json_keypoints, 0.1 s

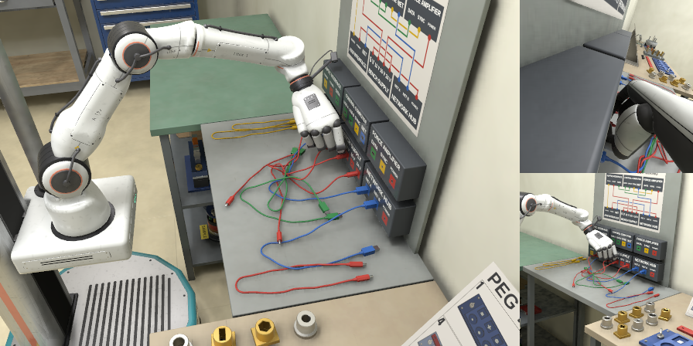R 782 16 54, 35 -4 -93, 1 -100 4, 0, tips 21 54 154, 26 80 157, 9 64 88, -14 62 79, -31 60 72. Base. Camera 428 -953 775, 11 78 -62, 99 -16 -3
{"arm": {"points": [739.3, 20.5, 166.0, 781.6, 26.2, 53.4, 781.8, 6.2, 54.3], "thumb": [21.4, 54.0, 153.9], "index": [25.8, 79.9, 156.8], "middle": [9.2, 63.7, 88.5], "ring": [-14.1, 61.8, 78.8], "little": [-31.3, 59.8, 71.6]}, "base": [0.0, 0.0, 0.000]}

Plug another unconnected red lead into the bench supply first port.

{"arm": {"points": [742.4, 20.6, 164.4, 784.3, 26.1, 51.6, 784.5, 6.1, 52.5], "thumb": [22.4, 52.0, 153.9], "index": [25.8, 82.4, 156.7], "middle": [9.2, 63.7, 88.6], "ring": [-14.3, 62.0, 78.6], "little": [-31.0, 59.1, 71.9]}, "base": [0.4, 0.0, 0.000]}
